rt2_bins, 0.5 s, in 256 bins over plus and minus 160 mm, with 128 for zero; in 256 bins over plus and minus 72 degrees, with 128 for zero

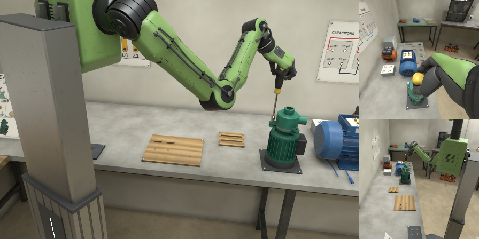R 606 -397 384, 48 15 -86, 12 -99 -10, 28, tips 14 25 125, 24 67 125, 6 69 125, -10 43 56. Base. Camera -530 -760 767, 72 52 -46, 60 -80 2

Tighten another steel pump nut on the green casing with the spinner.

0 131 129 128 123 182 197 165 128 128 128 128 130 128 128 128 128 128 127 133 128 128 128
